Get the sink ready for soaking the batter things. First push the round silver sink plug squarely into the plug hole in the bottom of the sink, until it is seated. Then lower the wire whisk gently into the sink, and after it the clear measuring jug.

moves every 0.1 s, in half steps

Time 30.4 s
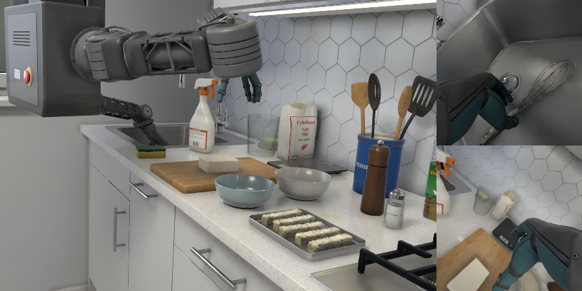C511 R514533579500600500579500561096t515488623i521606624m504606625r487607622e507500474 L437625750484599501402484510032t515477624i520430626m504430625r487430621e372549685

L505460497500496500500
L519452485500490500500e464490509
L536446474498480500500
L553438462498472500500
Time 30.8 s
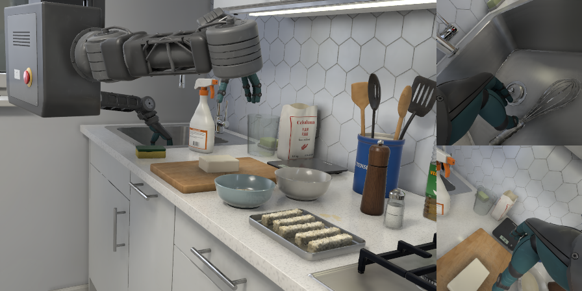C511 R514533579500600500579500561096t515488623i521606624m504606625r487607622e507500474 L442614746484599499401484499032t515476624i520430626m504430625r488430621e365547687

L564430456500466500500
L569426451500462500500
L569424451498460498500
L569426451498460498500
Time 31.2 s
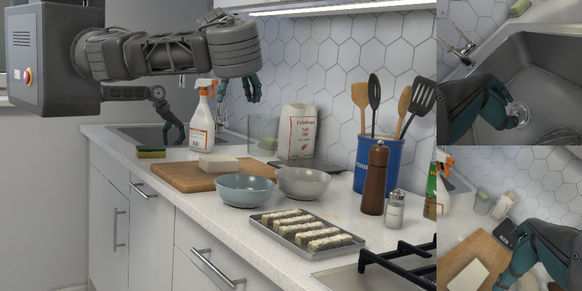C511 R514533579500600500579500561096t515488623i521606624m504606625r487607622e507500474 L457599736485599496405485472032t515476624i520430626m504430625r488430621e363545688

L571426451498462500500
L571428451498464500500
L571428451500464500500
L569428449500466500500
